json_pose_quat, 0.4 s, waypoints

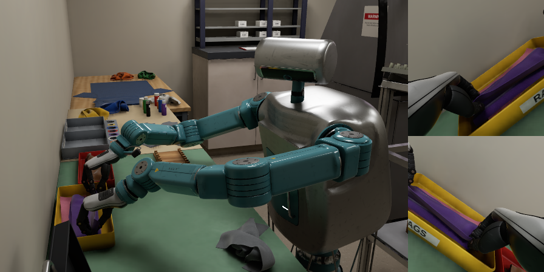R 711 -180 38, 20 18 -96, 98 -1 20, 0, tips 14 38 125, 20 49 125, 4 50 125. L 723 48 37, 25 -18 -95, -97 1 -26, 0, tips 16 -40 124, 21 -55 125, 4 -54 125. Base. Camera 701 1020 589, -27 -91 -31, -96 28 0
{"right": {"position": [0.711, -0.180, 0.038], "rotation": [0.009, 0.698, 0.703, 0.134], "gripper": 0.000, "thumb": [0.014, 0.038, 0.125], "index": [0.020, 0.049, 0.125], "middle": [0.004, 0.050, 0.125]}, "left": {"position": [0.723, 0.048, 0.037], "rotation": [0.030, -0.686, 0.710, -0.154], "gripper": 0.000, "thumb": [0.016, -0.040, 0.124], "index": [0.021, -0.055, 0.125], "middle": [0.004, -0.054, 0.125]}, "base": [0.000, 0.000, 0.000]}

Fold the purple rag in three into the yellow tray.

{"right": {"rotation": [0.010, 0.698, 0.704, 0.134], "gripper": 0.007, "thumb": [0.016, 0.037, 0.124], "index": [0.022, 0.063, 0.126], "middle": [0.004, 0.057, 0.125]}, "left": {"position": [0.723, 0.049, 0.037], "rotation": [0.030, -0.686, 0.710, -0.155], "gripper": 0.005, "thumb": [0.015, -0.037, 0.124], "index": [0.021, -0.056, 0.125], "middle": [0.004, -0.056, 0.125]}}
